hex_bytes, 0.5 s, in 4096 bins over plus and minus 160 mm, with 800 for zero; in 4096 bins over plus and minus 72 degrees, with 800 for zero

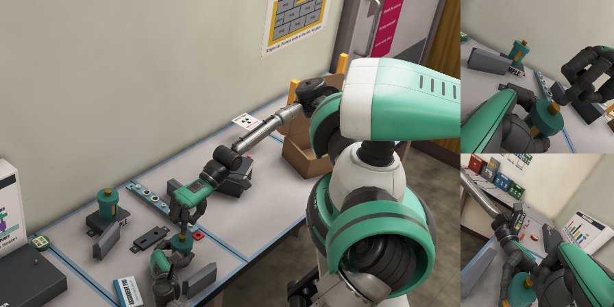R -18 1108 1177, -19 94 -29, -72 -33 -61, 0, tips 21 44 80, 18 48 125, 6 43 74, -10 40 66, -23 39 60. L -18 1181 1175, 56 31 77, 81 -1 -59, 41, tips 15 -18 124, 24 -73 125, 6 -76 125, -10 -43 56, -22 -42 51. Base. Camera 1220, 6 58 81, 100 -9 0

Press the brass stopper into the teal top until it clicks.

7E97A38CE7F3804804FFF800800800800800800800800800800800800800800800800800800800800800B8F800800800800800800800800800800800800800800800800800800
